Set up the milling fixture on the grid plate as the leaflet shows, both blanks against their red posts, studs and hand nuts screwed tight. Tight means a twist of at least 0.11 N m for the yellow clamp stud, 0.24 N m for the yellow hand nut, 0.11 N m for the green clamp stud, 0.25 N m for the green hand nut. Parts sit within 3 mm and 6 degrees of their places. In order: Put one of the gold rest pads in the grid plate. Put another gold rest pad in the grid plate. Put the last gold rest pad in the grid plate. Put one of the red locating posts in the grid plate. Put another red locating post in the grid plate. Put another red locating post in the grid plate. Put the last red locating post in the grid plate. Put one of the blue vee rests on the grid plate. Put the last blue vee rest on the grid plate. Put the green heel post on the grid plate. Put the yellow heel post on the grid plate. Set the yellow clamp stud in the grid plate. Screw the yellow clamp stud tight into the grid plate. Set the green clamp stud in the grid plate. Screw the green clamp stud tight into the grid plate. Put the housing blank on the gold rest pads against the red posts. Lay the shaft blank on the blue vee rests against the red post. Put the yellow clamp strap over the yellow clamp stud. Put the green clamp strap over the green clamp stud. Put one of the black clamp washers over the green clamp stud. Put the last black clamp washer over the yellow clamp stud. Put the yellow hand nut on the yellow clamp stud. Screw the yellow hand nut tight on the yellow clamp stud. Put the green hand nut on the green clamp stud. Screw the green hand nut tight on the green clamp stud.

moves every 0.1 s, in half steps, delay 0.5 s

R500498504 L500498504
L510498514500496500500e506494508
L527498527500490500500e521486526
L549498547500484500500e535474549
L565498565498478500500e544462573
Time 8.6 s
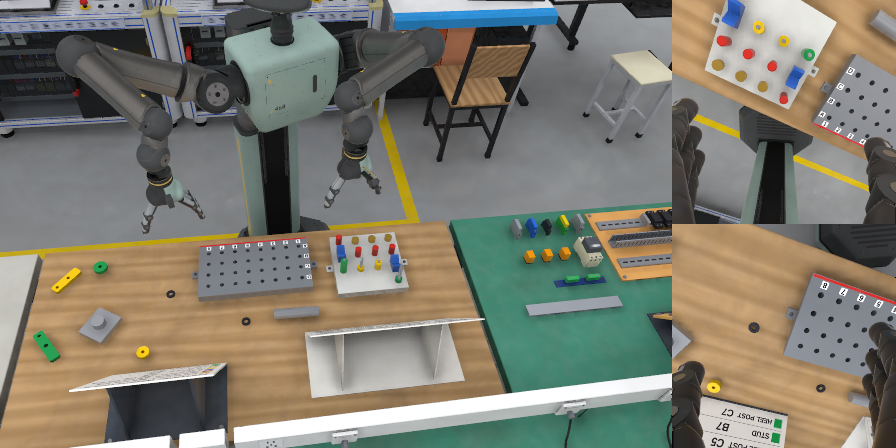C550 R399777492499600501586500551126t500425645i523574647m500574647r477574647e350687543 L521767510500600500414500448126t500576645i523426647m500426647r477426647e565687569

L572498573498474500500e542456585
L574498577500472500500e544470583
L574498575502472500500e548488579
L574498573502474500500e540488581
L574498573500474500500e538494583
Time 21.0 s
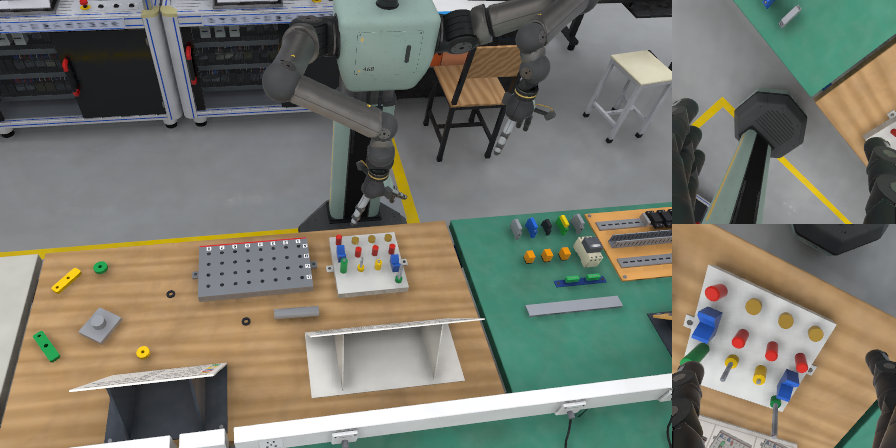C550 R539796523500600501579499562126t500424645i523603629m500574647r477603629e473697540 L637753561500600500442500419126t500576645i523426647m500426647r477426647e677674622

R512516506t500508499m500493499
R512518506t500510500m500490500
R512518504t500509500m500490500
R512518504t500508500i500502498m500489500r500502498
R510518504t500506500m500489500
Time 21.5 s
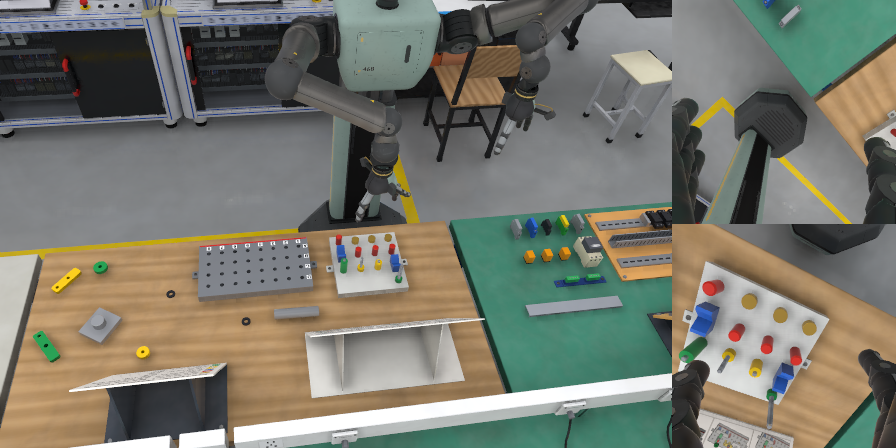C550 R541794523500600501579500562122t500429646i523600632m500569648r477600632e475696540 L637753561500600500442500419126t500576645i523426647m500426647r477426647e677674622

R512518504t500506500m500489500
R512518504t500506500m500490500
R512518504t500508500m500490500
R512518504t500508500m500495500e522510498
R512518504t500509499m500495500e522510498
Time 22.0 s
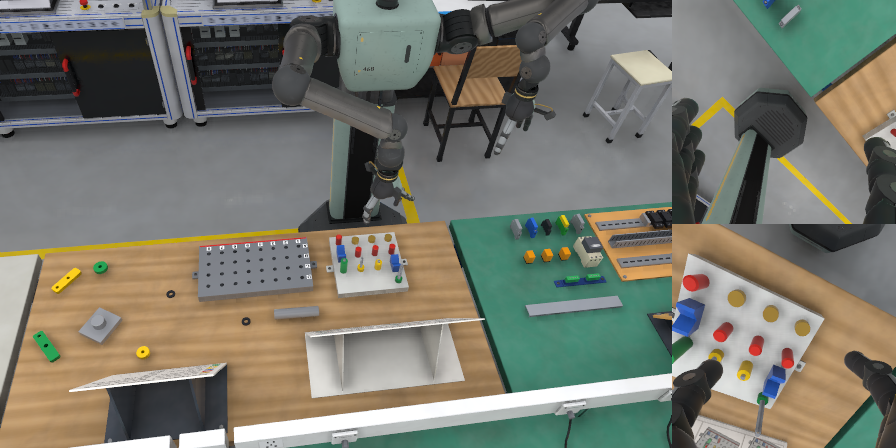C550 R545799524500600500578500563096t500441645i523601631m500555647r477601631e479699539 L637753561500600500442500419126t500576645i523426647m500426647r477426647e677674622

R512518504t500509499m500494500e518514498
R510520504t500509500m500491500e516516498
R508520504t500508500m500489500e520512500
R506528504t500509500m500495500e520518500
R506536504t500511500m500495500
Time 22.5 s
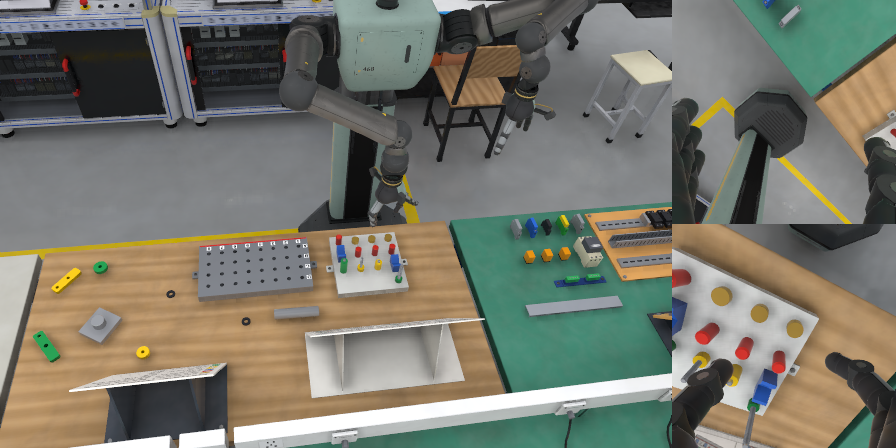C550 R549805524500600500578500563073t500450646i523600631m500540647r477600631e484703538 L637753561500600500442500419126t500576645i523426647m500426647r477426647e677674622

R502544502500500500500t500502500m500496499
R498546500t500509498i500500499m500482495r500500499
R498530502t500502500i500503498m500498500r500503498
R498508502t500505500
Ri500503498m500507502r500503498
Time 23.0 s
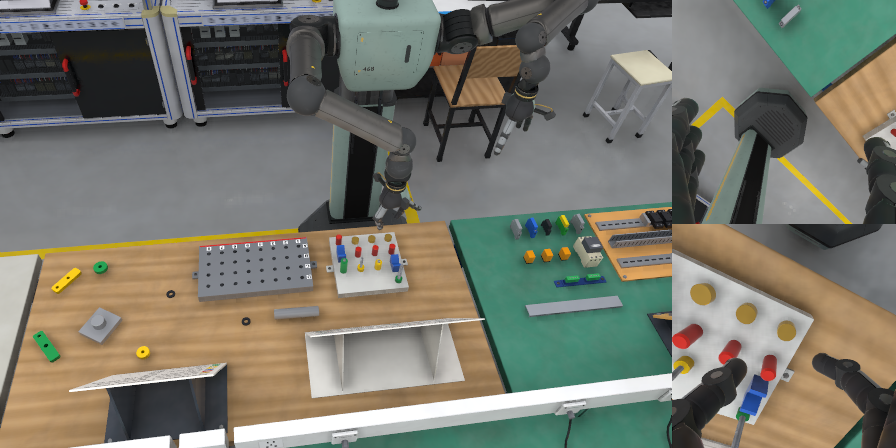C550 R552811525500600500578500562050t500462645i523600631m500530647r477600631e488706537 L637754561500600500442500419126t500576645i523426647m500426647r477426647e677674622

Ri500503497r500503497
R498502502
R498522502
R498540502t500501500m500499500
R498544502t500505500m500495500
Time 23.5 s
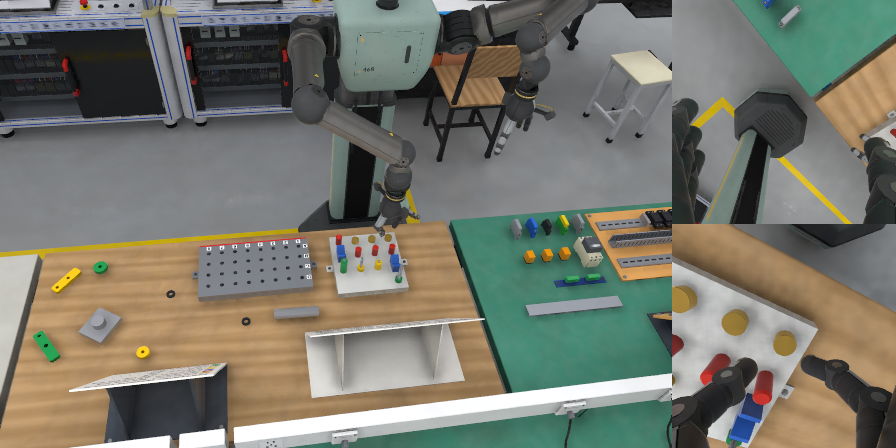C550 R553820525499600500578500563036t500470645i523600632m500523646r477600632e491712537 L637753561500600500442500419126t500576645i523426647m500426647r477426647e677674622

R498536500t500508500m500492500
R498518502t500511500m500489500
R498506502m500493500
Rt500506498i500498502m500491497r500498502
Rt500513495i500495505m500479491r500495505
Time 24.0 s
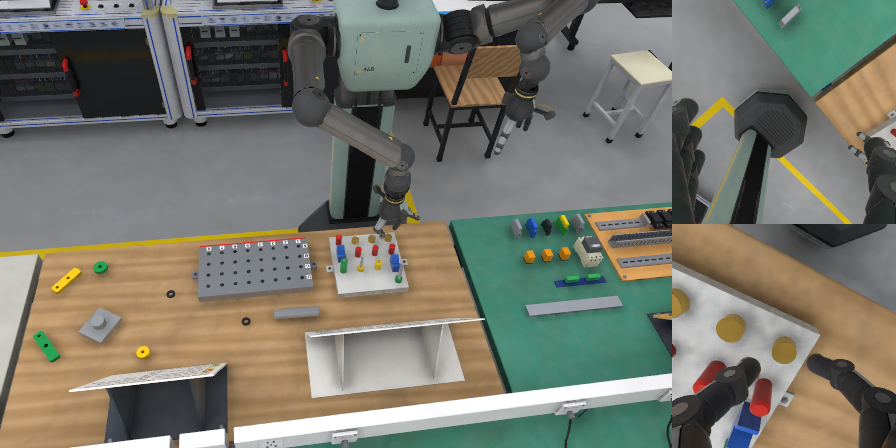C550 R553825525500600500578500563036t500472645i523602629m500526646r477602629e491715537 L637753561500600500442500419126t500576645i523426647m500426647r477426647e677674622

Rt500520490i500494505m500468483r500494505
Rt500521490i500494505m500468482r500494505
R498494502t500522490i500494505m500467482r500494505
R498480502i500494505r500494505
R496464502i500493505r500493505
